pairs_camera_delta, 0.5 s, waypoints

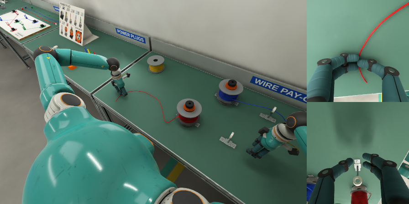R 413 187 673, -8 53 84, -64 62 -45, 22, tips 0 -20 145, 12 19 147, -12 19 146. L -196 -51 1053, 9 64 76, 61 57 -55, 0, tips 0 7 129, 12 -6 130, -12 -5 130. Base. Camera 744, -9 -65 -76

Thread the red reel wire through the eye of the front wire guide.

R: position x=+0 y=+0 z=+0 grip=+1 thumb thumb_x=+0 thumb_y=+0 thumb_z=+0 index index_x=+0 index_y=+0 index_z=+0 middle middle_x=+0 middle_y=+0 middle_z=+0 | L: position x=-1 y=-6 z=-8 rotation rx=-0.2 ry=+0.1 rz=+0.1 thumb thumb_x=+0 thumb_y=-1 thumb_z=+0 index index_x=+0 index_y=+1 index_z=+0 middle middle_x=+0 middle_y=+1 middle_z=+0 | base forward=+0 left=+0 turn_left=+0.0
